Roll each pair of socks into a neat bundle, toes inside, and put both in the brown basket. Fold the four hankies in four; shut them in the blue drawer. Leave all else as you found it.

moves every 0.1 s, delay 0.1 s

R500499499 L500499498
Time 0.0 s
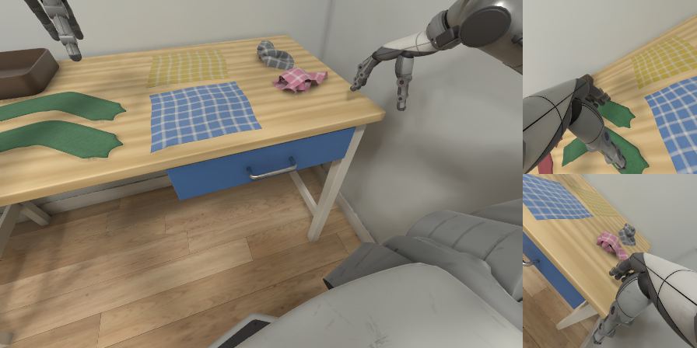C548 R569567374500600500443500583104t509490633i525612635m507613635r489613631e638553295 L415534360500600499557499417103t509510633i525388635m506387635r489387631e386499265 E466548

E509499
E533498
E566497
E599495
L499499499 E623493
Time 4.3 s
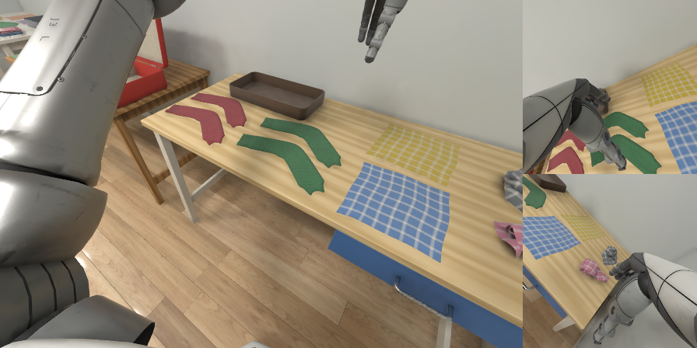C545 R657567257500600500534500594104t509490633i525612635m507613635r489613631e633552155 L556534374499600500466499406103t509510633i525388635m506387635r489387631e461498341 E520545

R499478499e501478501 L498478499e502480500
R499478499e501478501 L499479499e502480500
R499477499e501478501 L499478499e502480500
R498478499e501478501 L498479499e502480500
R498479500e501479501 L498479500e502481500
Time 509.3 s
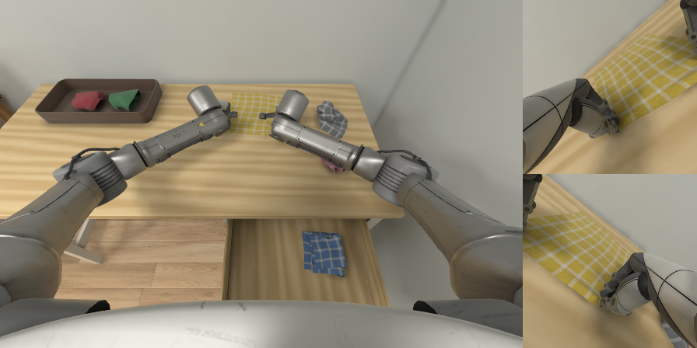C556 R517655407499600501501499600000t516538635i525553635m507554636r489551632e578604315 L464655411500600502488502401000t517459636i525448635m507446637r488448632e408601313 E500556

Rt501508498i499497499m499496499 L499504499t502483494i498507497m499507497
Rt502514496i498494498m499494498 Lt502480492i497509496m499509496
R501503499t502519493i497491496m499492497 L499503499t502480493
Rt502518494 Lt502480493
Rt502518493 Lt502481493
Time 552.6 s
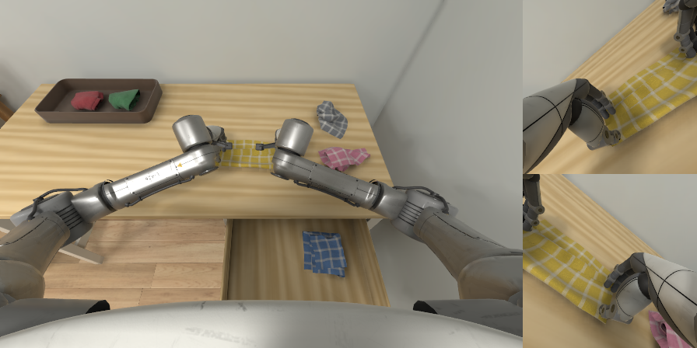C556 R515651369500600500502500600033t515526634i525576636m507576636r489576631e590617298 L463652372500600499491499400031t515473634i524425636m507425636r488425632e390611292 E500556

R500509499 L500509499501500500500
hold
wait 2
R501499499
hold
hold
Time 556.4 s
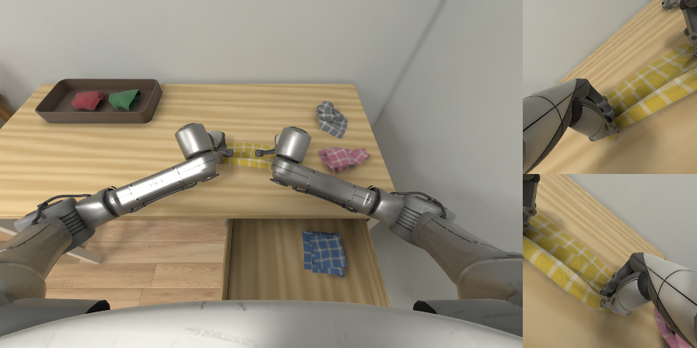C556 R515655369500600500502500600001t516538635i526554636m507558636r489553632e589619297 L463655372500600500491500400002t517461635i525443636m507441636r488449631e391613291 E500556

Rm500494500 Lt501493498i499504499m499503499
Rt501507498i498496499m500498499 L500504499t502486495i498508497m499506498
Rt502514497i498494498m500498499 L500503499t502481493i497510496m499508498
Rt502519495i497491497m500497498 Lt502480493m500507498
Rt502521494i497490496 Lt502480494
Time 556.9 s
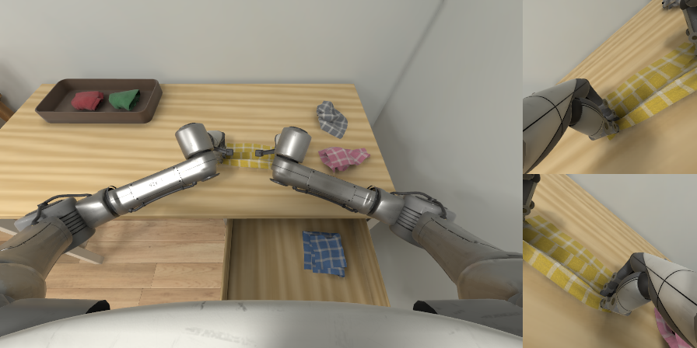C556 R515655369500600500502500600000t516538635i526554636m507556636r489552631e589619297 L463655372500600500491500400000t517460635i525447635m506445635r488449631e391613291 E500556

Rt502520494 Lt502480494
Rt502520493m499495497 Lt502480494
R501502499t502520493 L500504499t502480493i498509496
Rt502520493 Lt502480493
Rt502520494 L500503498t502480493m500505498
Rt502520494 Lt502480493
Rt502520494 Lt502480493
Rt502520493 Lt502480493
Rt502519493 Lt502480493
Rt502519493 Lt502480493
R501503499t502519493 Lt502480493
Rt502520494 Lt502480493
R501502499t502520494 Lt502480493
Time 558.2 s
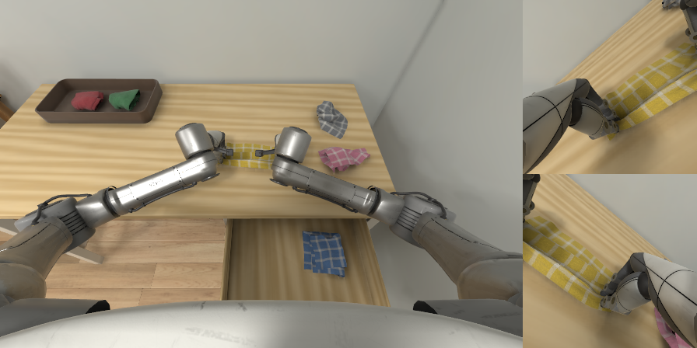C556 R515655369500600500502500600000t516539635i525553635m506557636r489552631e589619297 L463655372500600500491500400000t517460636i526447635m507445635r488449631e391613291 E500556

Rt502520494 Lt502480493
Rt502520494 Lt502480493
Rt502519493 Lt502479493
Rt502519493 Lt502479493
Rt502519493 Lt502480493
R501501500t502520494 L500501499t502480493
R501498500t502520494 L500499499t502480493
R500494500500499500500t502520494 L500494499t502480493
R500489500t502519493 L500489498t502479493
R500486499500498500500t502519493 L500486498t502480493
R500486499t502519493 L500485499t502480493
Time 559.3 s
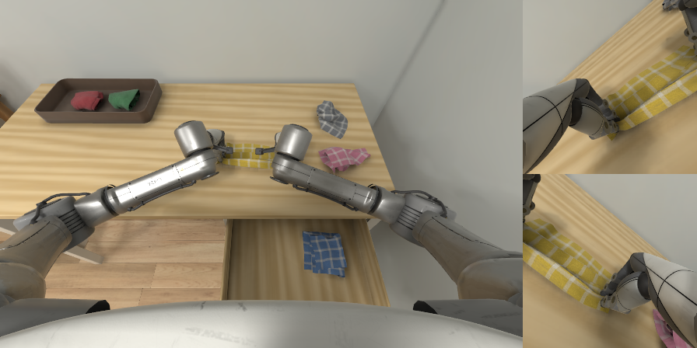C556 R515652369500600499501501600000t517539635i525553635m507557636r489552631e589617298 L463652371500600500491500400000t517460636i526448635m507445635r488449631e390612291 E500556

R500486500501499500500t502519493 L501486499t502480493
R500486501500499500500t502520493 L501486499t502480493
R500488501500499500500t502520493 L500487499t502480493
R500491500t502520493 L500490499t502480493
R500494499500499499500t502520493 L500494499499500501500t502480493
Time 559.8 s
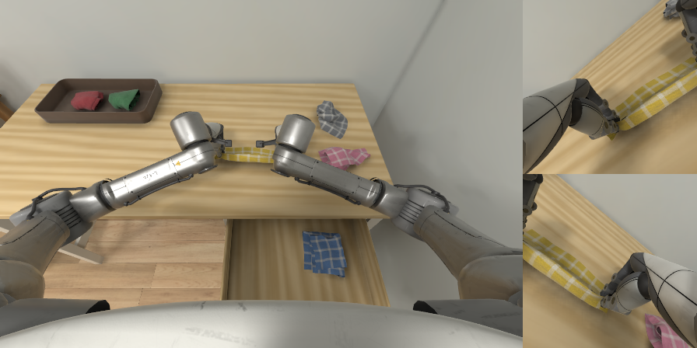C556 R515645370500600500498500600000t516539635i525553635m507557636r489552631e590615300 L463645371500600500491500400000t517460636i526448635m507445635r488449631e390610293 E500556

Rt502520493 Lt502480493
R500499499500500500500t502520493 L501499500500500500500t502480493
Rt502520493 Lt502480493
R500499499t502520493 L500499499t502480493
Rt502520493 Lt502480493
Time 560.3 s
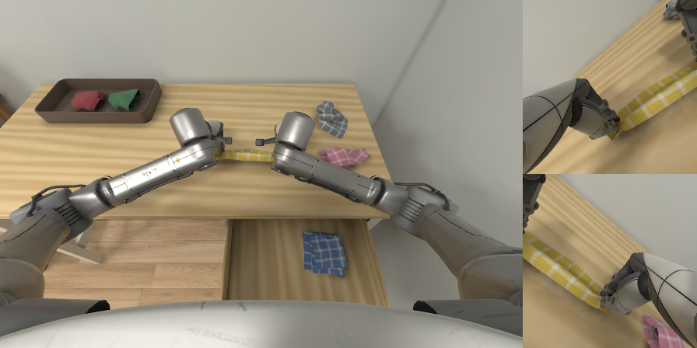C556 R515644370501600500498500600000t516539635i525553635m507557636r489552631e589615300 L463644372500600499491499400000t517460636i526448635m507445635r488449631e390609294 E500556

R500497500501500500500t502520493 L500497499501500500500t502480493
R501493501503499500500t502520493 L500493500503500500500t502480493
R501488503505499501500t502520493 L501488501505499500500t502480493
R501483506507499501500t502520493e505494504 L501483502507499499500t502480493
R501481507508499501500t502520493e505492505 L501480504508499499500t502480493
R501480507508498501500t502520493 L500480505509499499500t502480493
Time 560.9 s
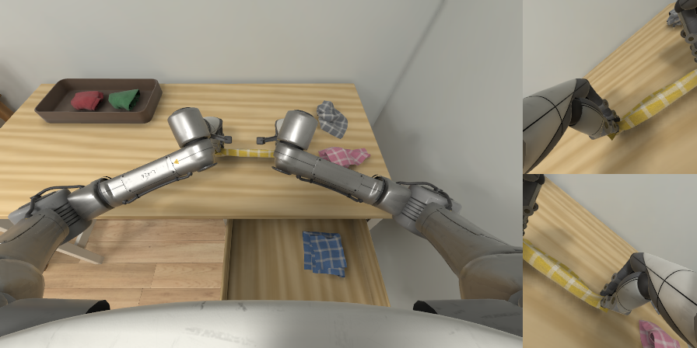C556 R515639373500600508497492600000t516539635i525553635m507557636r489552631e592613302 L463639373501600508492508401000t517460636i526448635m507445635r488449631e389609294 E500556

R500481507509498500500t502520493 L500480505510499499500t502480493
R500481507510499500500t502520493 L500481505511499500500t502480493e497498500
R500480507512500501500t502520493 L500481506511500500500t502480493m499504498
R501481508513500501500t502520493 L501481507512500499500t502480493
R501484507511500501500t502520493 L501483507511500499500t502480493
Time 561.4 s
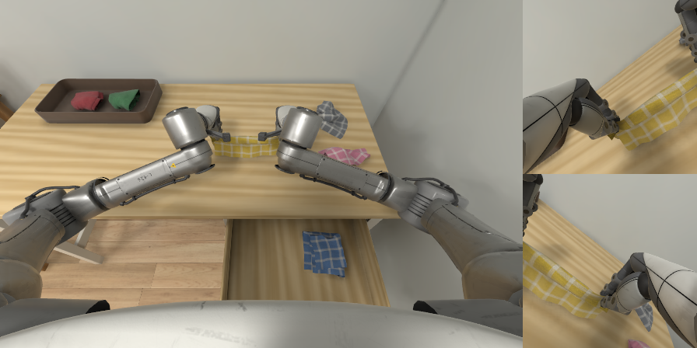C556 R514628378498596527495473596000t516539635i525553635m507557636r489552631e593612302 L463628377502596527493527404000t517460636i526448635m507446635r488449631e388609293 E500556

R501488505509500501500t502520493 L500487505509500499500t502480493
R501492503506500500500t502520493 L500492503506500499500t502480493
Rt502520493 L500497501503500500500t502480493
Rt502520493 Lt502480493
Rt502520493 Lt502480493
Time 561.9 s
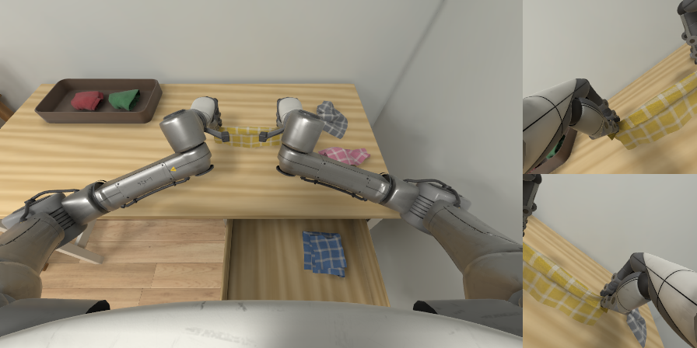C556 R515624381498593537495462593000t516539635i525553635m507557636r489552631e594612301 L463624380502593538494538408000t517460636i526448635m506446635r488449631e388610292 E500556

Rt502520493 Lt502480493
Rt502520493 Lt502480493
Rt502520493 Lt502480493
Rt502520493 Lt502480493
Rt502520493 Lt502480493
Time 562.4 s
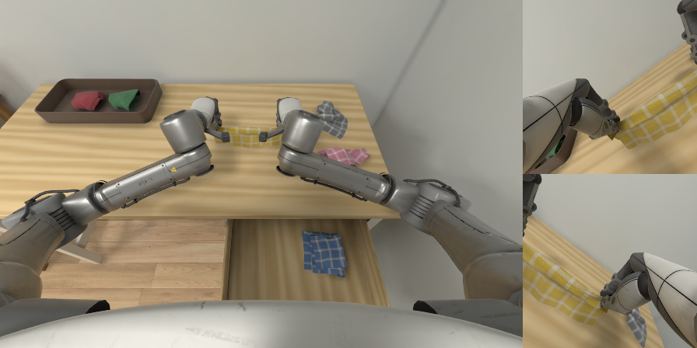C556 R515624381498593537495463593000t516539635i525553635m507557636r489552631e594612301 L463624380502593538494538408000t517460636i526448635m506446635r488449631e388610292 E500556

Rt502520493 Lt502480493
Rt502520493 Lt502480493
Rt502520493 Lt502480493
Rt502520493 Lt502480493
Rt502520493 Lt502480493
R500503499501500500500t502520493 L501503499t502480493
R500507498t502520493 L501507498501500500500t502480493
R500512496502500500500t502520493 L500512497502500500500t502480493
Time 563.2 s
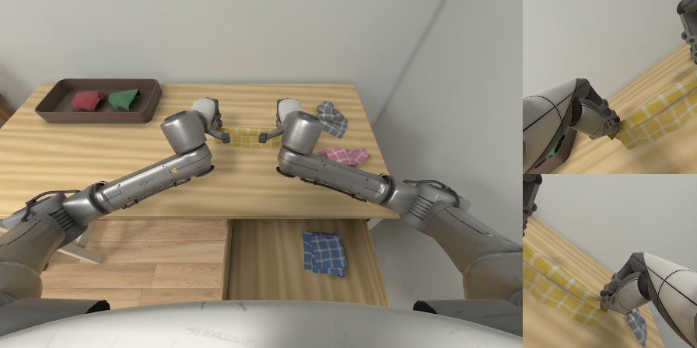C556 R515625381498592538495462592000t516539635i525553635m507557636r489552631e594613300 L463626380502592538494538408000t517460636i526448635m506446635r488449631e388611291 E500556

R500516495t502520493e503506492 L500516495t502480493
R500517494502500500500t502520493e503506491 L500517493501500499500t502480493
R501517492t502520493e502507490 L501516492t502480493
R501516489t502520493 L500515490t502480493
R500513488499500501500t502520493 L500514488t502480493
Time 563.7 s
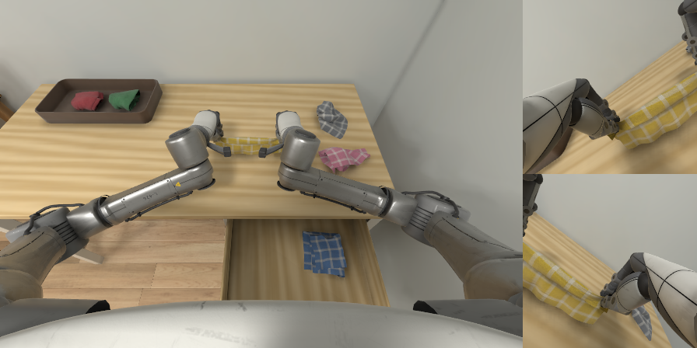C556 R515635377498591540495460591000t516539635i525553635m507557636r489552631e595617295 L463635377503592540494540408000t517460636i526448635m506446635r488449631e388616284 E500556

R500512486498500500500t502520493 L500512486499500500500t502480493
R500511485498500500500t502520493 L501511486498500501500t502480493
R501511485498500500500t502520493 L501511485497500501500t502480493e497502495
R501510485497500500500t502520493 L501510485497500500500t502480493
R500510485496500500500t502520493 L500509485496500500500t502480493
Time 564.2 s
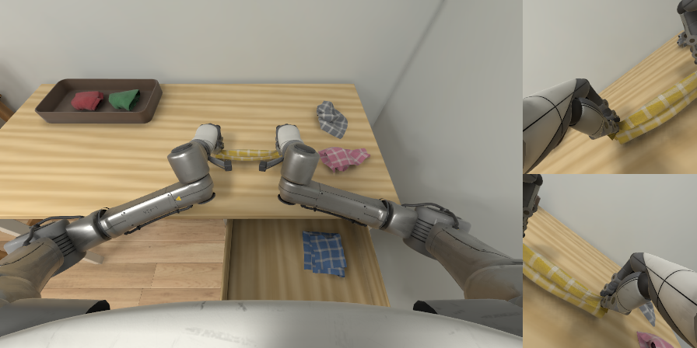C556 R515641370498593536495463593000t516539635i525553635m507557636r489552631e596621290 L464641370503593536494536407000t517460636i526448635m506446635r488449631e387618280 E500556

R500509484495500499500t502520493 L500509484495500500500t502480493
R500508484495500499500t502520493e502501497 L500509484495500501500t502480493
R500508484495500500500t502520493 L500508484495500501500t502480493
R501508484495500500500t502520493 L500508484495500500500t502480493
R500508483494500500500t502520493 L500508484494500500500t502480493
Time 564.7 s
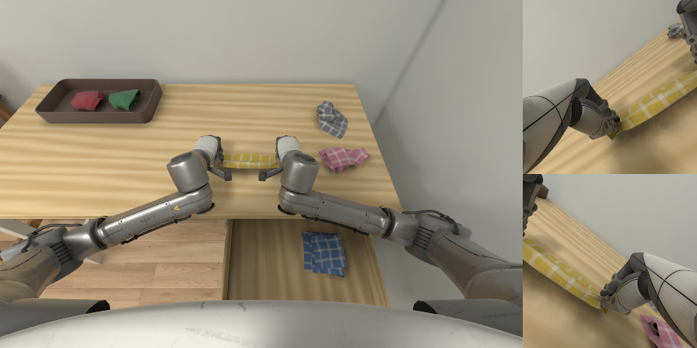C556 R515647361498596528495472596000t516539635i525553635m507557636r489552631e596623287 L463647361502596527494528404000t517460636i526448635m506446635r488449631e386620276 E500556

R500508483494500499500t502520493 L501507483494500501500t502480493
R500507483494500499500t502520493 L501507483494500501500t502480493
R500506483494500500500t502520493 L500507483494500500500t502480493e497499498
R501506484494500500500t502520493 L500506484494500500500t502480493
R500504487496500500500t502520493e502500499 L500504487496500501500t502480493
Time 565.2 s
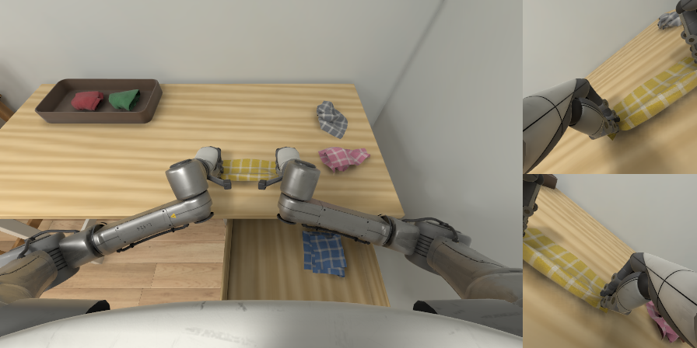C556 R515651352499599517495483598000t516539635i525553635m507557636r489552631e596625283 L463651352502599517494517402000t517460636i526448635m506446635r488449631e385620274 E500556

R500502490497500500500t502520493 L501502490497500501500t502480493
Rt502520493 L501501494t502480493
R501500498t502520493 L500500497499500500500t502480493
Rt502520493 Lt502480493
Rt502520493 Lt502480493
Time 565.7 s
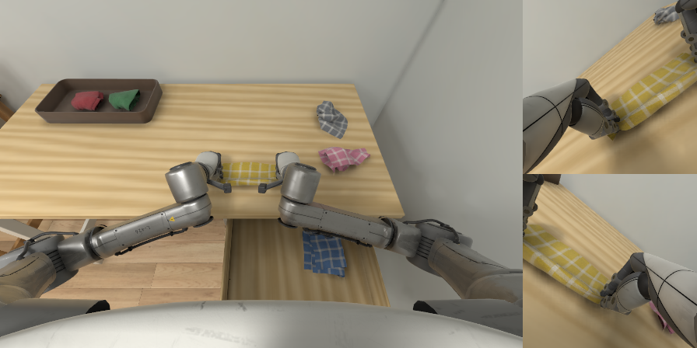C556 R515652349499599514495486599000t516539635i525553635m507557636r489552631e597625283 L463652349501599514494514401000t517460636i526448635m506446635r488449631e385620273 E500556

R500499499t502520493 Lt502480493
R500500499498500500500t502520493 L501500500499500500500t502480493
R500500499496500499500t502520493 L501500500497500500500t502480493
R500501500494500499500t502520493 L500501500494501500500t502480493
R500501501492500499500t502520493 L500501500492501501500t502480493
R500501500492500499500t502520493 L500501501492500501500t502480493
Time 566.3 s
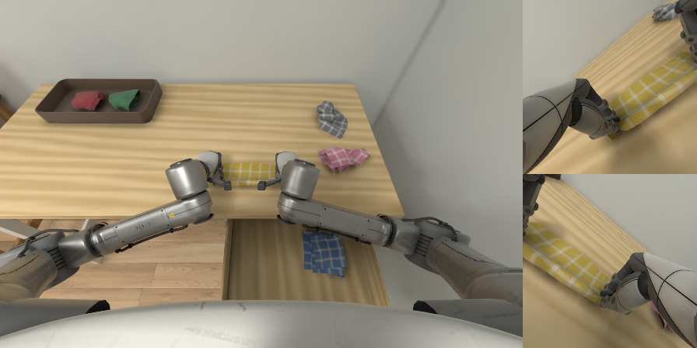C556 R515653349500600507495493600000t516539635i525553635m506557636r489552631e595624286 L463653349501600507493507401000t517460636i526448635m506446635r488449631e386619276 E500556

R500501500492500500500t502520493 L501501500492500500500t502480493
R500501499493499500500t502520493 L501500499494500500500t502480493
R500500499495499500500t502520493 L501500499496500501500t502480493
Rt502520493 Lt502480493
Rt502520493 L500499499499500500500t502480493
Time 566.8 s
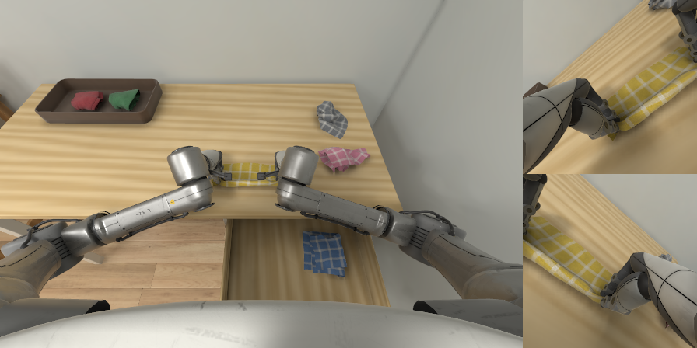C556 R515653349500600495494505600000t516539635i525553635m506557636r489552631e594623288 L464654349500600496493496400000t517460635i526448635m506446635r488449631e387618280 E500556

Rt502520493 Lt502480493
Rt502520493 Lt502480493
Rt502519494 Lt502480493
Rt501512496i499498499m500500499r500506501 Lt501488495i498501499m500498499r500494501
Rt499498498i500512501m500510500r500512500 Lt499503498i501488501m500487500r500488501
Rt498489499i500518500m500514499r500524502 Lt498513499i500480502m500486500r500478500
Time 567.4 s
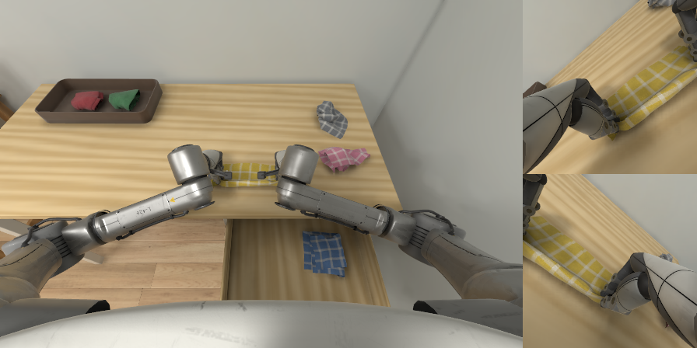C556 R515653349500600495494505600002t517540635i525555636m507560635r489557632e594623288 L464653349500600495493495400000t517459634i525445636m507442634r488443632e387618280 E500556

Rt498486499i500521500m500516499r500518500 Lt497516500i500479500m500484501
Ri500515499m500510500r500512499 Lt498512500i499485499m500489500r500488499
Rt499495500i500507500 Li499494499
Lt500501500m500497500
hold
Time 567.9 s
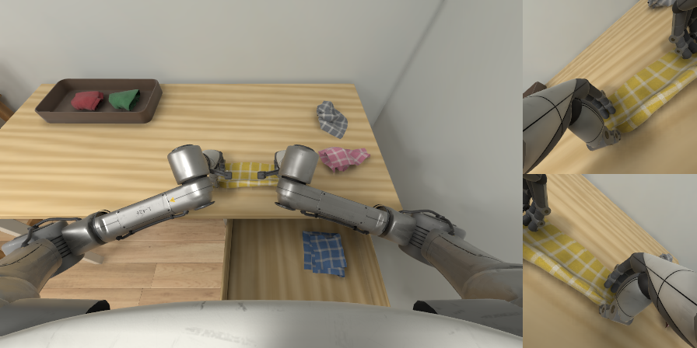C556 R515653349500600495494505600033t515526634i525576636m507575635r489576631e594623288 L464653349500600495493495400033t514474634i525424636m507425635r488425631e387618280 E500556

Rt500501500
Li500501500
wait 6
R501497499 L500497500
R501494499 L500493500500501500500
R501491499502499500500 L500490499502501500500
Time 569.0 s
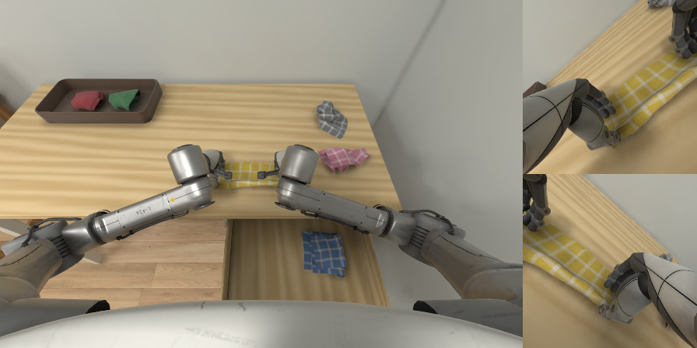C556 R515653349500600495494505600033t515526634i525576636m507575635r489576631e594623288 L463653349500600495493495400033t514474634i525425636m507425635r488425631e387617280 E500556

R500489499504499500500 L500488499503501500500
R500487500504500500500 L500487499504500500500
R500487500504500500500 L500486500504500500500e497495503
R500487501504500500500 L500486501504500500500
R500487501504500500500 L500487501504500500500
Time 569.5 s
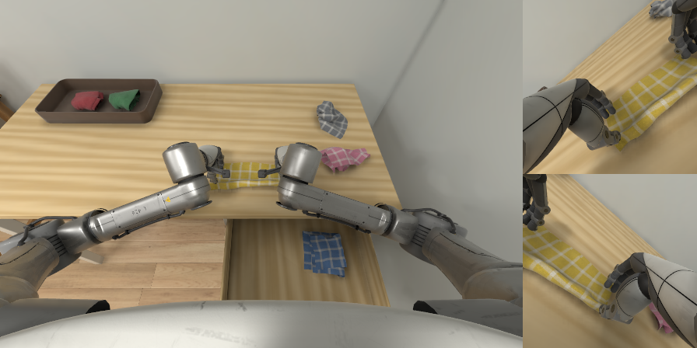C556 R515647349500600501493499600033t515526634i525576636m507575635r489576631e594622289 L463646350500600501492501400033t514474634i525425636m507425635r488425631e385616281 E500556

R500487501504500501500e503496505 L500488501504500499500
R501488501504500501500 L500488501504500499500
R501490501504500500500 L500490501503500500500
R501492501 L501493501503500500500
R500496500501500500500 L501496500
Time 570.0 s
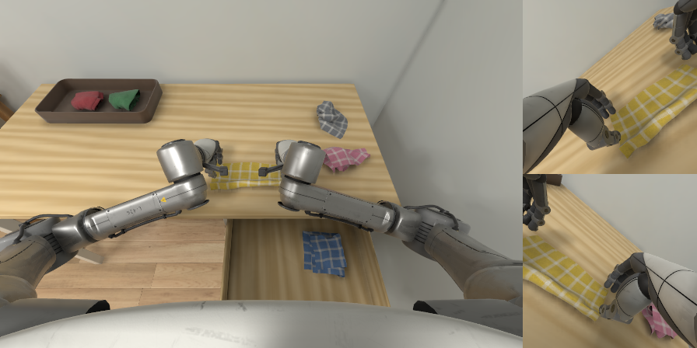C556 R515641351500600508493492599033t515526634i525576636m507575635r489576631e595621291 L463640351501600508492508401033t514474634i525425636m507425635r488425631e385615281 E500556

R500498500
hold
hold
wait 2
R499502501t500503500i500496500m500497500r500497500 L501501502499500500500t501496500i500504500m500503500r501503500
R498504504499500500500t501506500i500493500m500493500r500493500 L503503505t501493500i500505500m500506500r501506500
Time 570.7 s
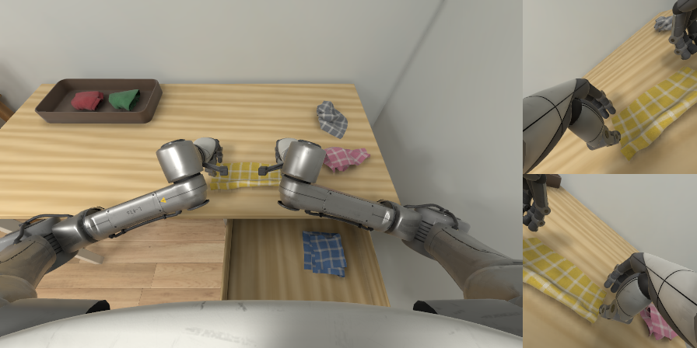C556 R515641352500600509493491599032t515527634i525575636m507575635r489575631e595621291 L464640352501600508492508401031t515473634i525426636m507425635r488425631e385615281 E500556

R497506507497500500500t501509500i500493500r500490500 L504506508498501501500t501493500i500506500m500509500r500509500
R496508509497499500500t501504500i500494500m500495500r500495500 L505509510497501501500i500506500m500505500r500504500
R496511509497499500500t500503500i500495500m500495500r500496500 L505511510496501500500t501496500i500505500m500505500r500504500
R497511509497499500500t500499500i500499500m500499500r500498500 L504511509497501500500t500500499i500501500m500501500
R498512507497499500500t500505499i500497499m500499499 L503512507497501501500t500495499i500503499m500502500
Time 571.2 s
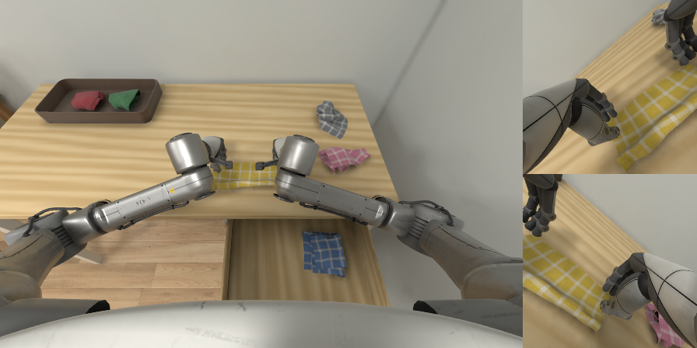C556 R513646356500600502492498600016t516534634i525566636m507566635r489566631e592620293 L466646357500600503490503401015t516466634i525434636m507434635r489434631e388615285 E500556

R499513505498499500500t500500501i500499500m500499500 L502513505497500501500t500499500i500501500
R500514503499500500500t500499500m500500501 L501514504t500501500i500501500
R500513502t500504499i500497499m500498500 L501514502t500496499i500504499m500502499e501501499
R500510501t500502500i500499500m500499500 L500512501t500500501i500501500m500501500
R500507500 L500508500t500499500i500501500
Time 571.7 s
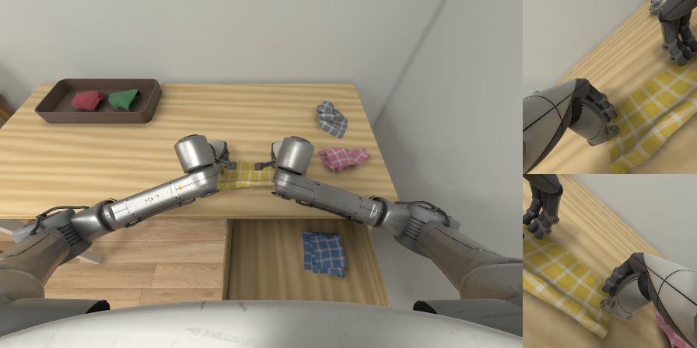C556 R512653358500600500491500600010t516538634i525563635m507565635r489565631e591621292 L466654359499600500490500401009t516463633i525438635m507436635r489434631e390616285 E500556

R500504499i500502501 L500504499t500495499i499502499m500502500
Ri500501500 Lt500500501i500499500m500499500
Lt500501500
Lt499503501
hold
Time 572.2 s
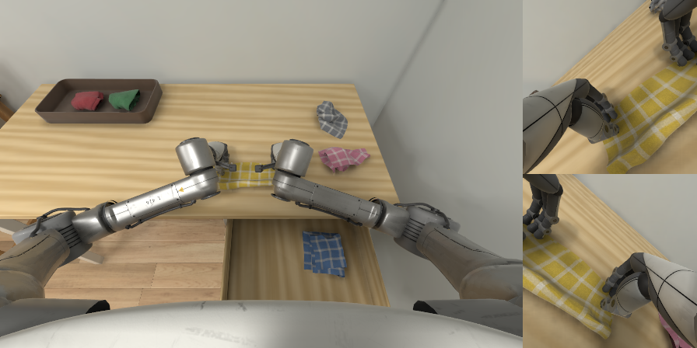C556 R512655358500600500492500600012t516537634i525565635m507565635r489565631e591622291 L466655359499600500490500400012t516464634i525436635m507435635r489434631e390616285 E500556

hold
L501500499
R501500499
hold
L500499499
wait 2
R500499501 L500499501
R500500506 L500500505
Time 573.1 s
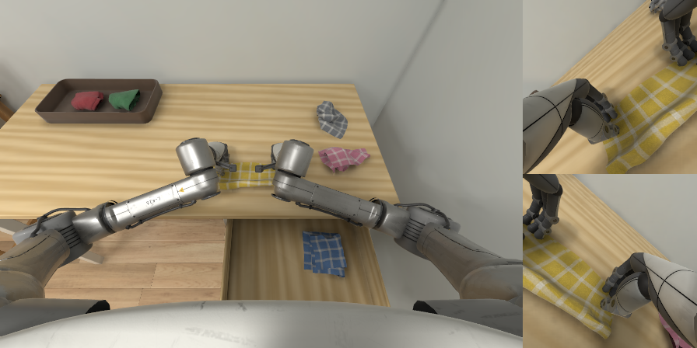C556 R512655358500600500492500600012t516537634i525565635m507565635r489565631e591622291 L466655359499600500490500400012t516464634i525436635m507435635r489434631e390617285 E500556

R500500509 L501501509
R500499509 L501501510
R500499509 L500500509
R501500509 L500500508
R501500509 L500500509
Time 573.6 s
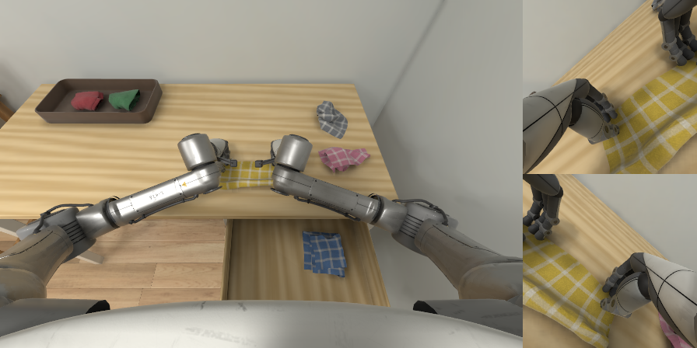C556 R512655363500600500491500600012t516537634i525565635m507565635r489565631e590620294 L466656364499600500490500400012t516464635i525436635m507435635r489434631e392616288 E500556

R501500509 L500501509
R500500509500500500500 L500501509i500499501
R500500509 L500501509
R500500510 L501501510
R501500509 L500501510i501497500
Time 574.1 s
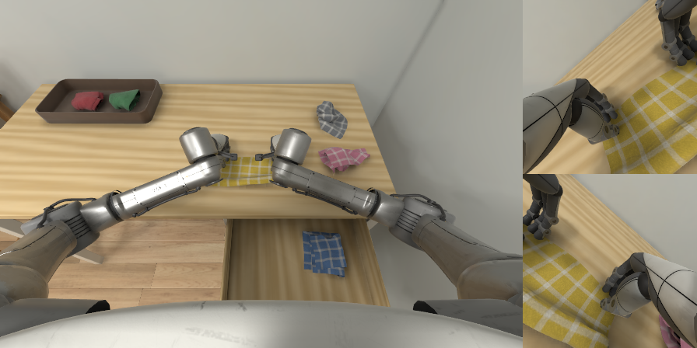C556 R512655369500600500491500600012t516537634i525564635m507564635r489565631e588619297 L466656370499600500490500401012t516464635i524437635m507435635r489434631e393615291 E500556

R501500509 L500501509
R501500509 L500500509t500499499
R500500509 L500501509
R500499510m500501500 L500501509i500498501
R500499507 L500500507t500499500i500498501r500501500
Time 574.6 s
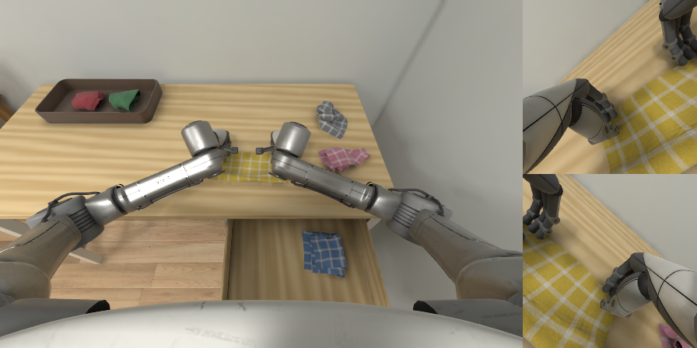C556 R512655374500600500491500600011t516537634i525564635m507564635r489565631e587617299 L466656375499600500490500401011t516463634i525436635m507435635r489434631e395614293 E500556

Lt500494499i499502500m500501500r500504500
Lt501489497i499505498m500502499r500505500
Lt501488496i499506498m500503499
Lt500494498i500503499r500503500
Lt499500500m500501500
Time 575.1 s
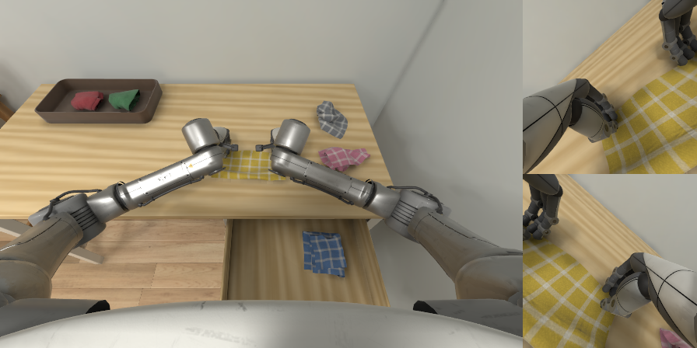C556 R512655376500600500491500600012t516537634i525564635m507565635r489565631e587617299 L466656376500600500490500400000t518453631i524440634m507438634r489439631e395614294 E500556

Lt499503502i500499501
Rt499496500i500504500m500503500r500503500 Lt498504502i500498501m500498501r500499500
Rt499493500i500507500m500507500r500507500 Lt498510502i500492501m500493501r500492501
Rt498490500i500510500m500510500r500510500 Lt497516501i501487501m500488501r500486500
Rt499491500i500509500m500509500r500509500 Lt497516501i501486501m500488501r500487500
Lt498513501i501488501m500490501r500491500
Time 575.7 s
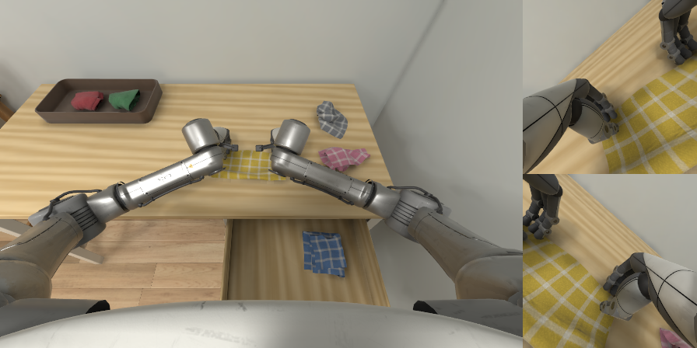C556 R512655376500600500491500600028t515529634i525573635m507573635r489573631e587617299 L466656376500600500490500400019t516466634i525432635m507430635r489430632e395614294 E500556

Lt499508501i500491501m500493501
Lt500503500i500493500r500498500
Li500495500
R501495500 L500496499m500498500
R501487500 L500488499500501500500i500499501
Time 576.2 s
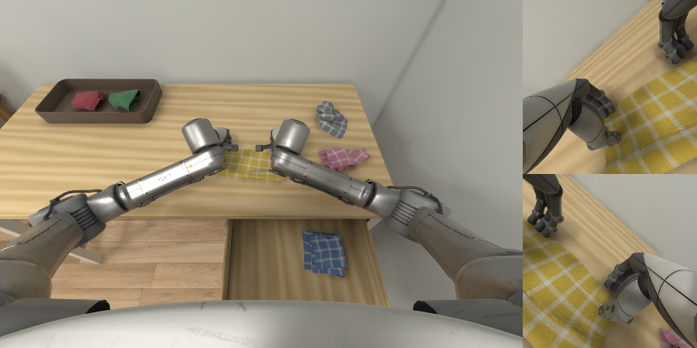C556 R512655376500600500491500600035t514525634i525577635m507577635r489577631e587617300 L466656376499600500490500400037t514475634i525421635m507423635r489424632e395613294 E500556

R503480499 L501480499500504499500t500495499m500501499r500503500
R506475497501500500500 L502475498501508499500t501489498i499505499m500504499
R512475496502501500500 L504475496502512499500t500499500i500503499m500503500r500499500
R517478496503501500500 L507478495502515499500t500501500i500503499m500500501r500499500
R521482495503501500500e519493497 L510482495502516500500t499506501i500501501m500500501r500498500
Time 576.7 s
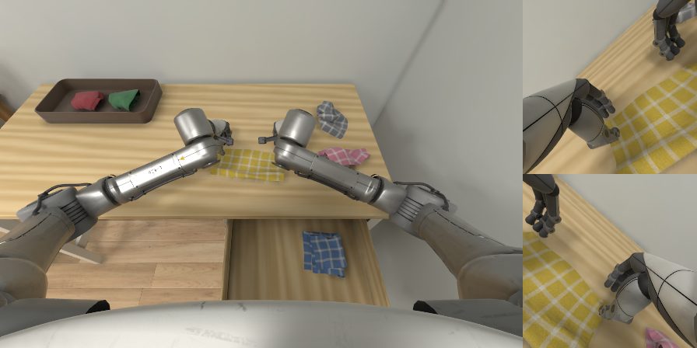C556 R516644375500600502492498600036t514525634i525577635m507577635r489577631e592615300 L467645375501600502476502403029t515470633i525424635m507424635r489425632e390608296 E500556

R525484496502501501500 L512485495502516500500
R525486496502501501500 L512489494501516499500
R524486495502502500500 L512492494501516499500
R523486495502502499500 L512495495501515499500
R522486496502501500500 L514497495500515499500
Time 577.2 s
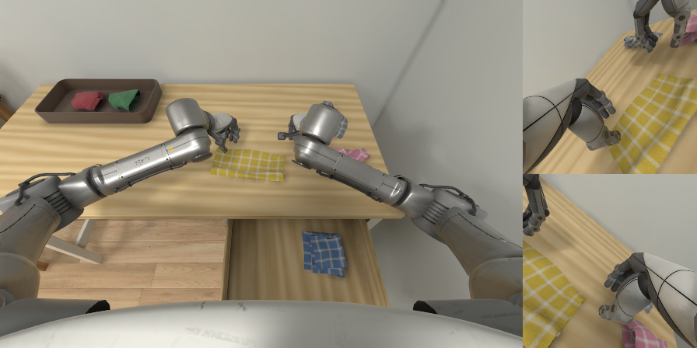C556 R529636373499600507495493600036t514525634i525577635m507577635r489577631e602612296 L473639373502600505448505415033t515474634i524425636m507424636r489424632e387602299 E500556

R522486496502501500500 L515497495500516500500e499486512
R523487496502502500500 L516497495500516500500
R523487496 L517498495500516500500
R523488496501501500500e518490493 L518498494500515500500
R523489496502501500500e518490492 L519498494499515500500
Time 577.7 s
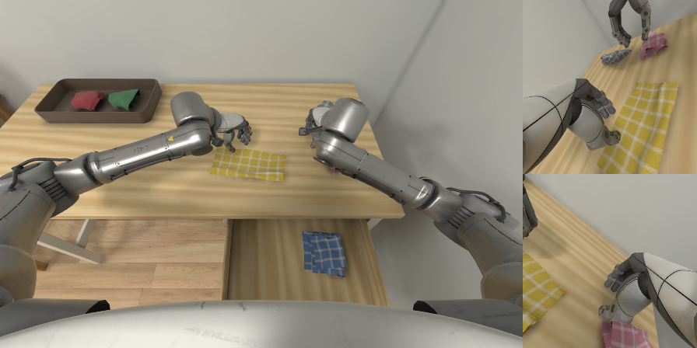C556 R541629372499599510497490599036t514525634i525577635m507577635r489577631e612608291 L482638371504600504425505434033t515474634i524425636m507424636r489424632e388595305 E500556

R523489497502502500500e517491491 L520498494499516499500
R523490498502502500500 L521498495500516499500
R522491498 L521499495500516500500
R521492498501500499500 L521500494500516501500
R521491499502500499500 L522501494500516501500
